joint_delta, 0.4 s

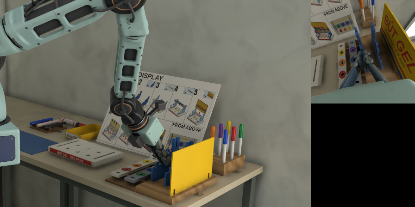R joints 37 58 40 125 9 -31 126, 573 67 62, 63 25 -73, 36 -93 0, 5. Torso joints 417. Base. Camera -196 -1159 567, 50 84 -23, 86 -50 5

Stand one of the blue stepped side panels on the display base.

R466436524538567491511495 B500500500
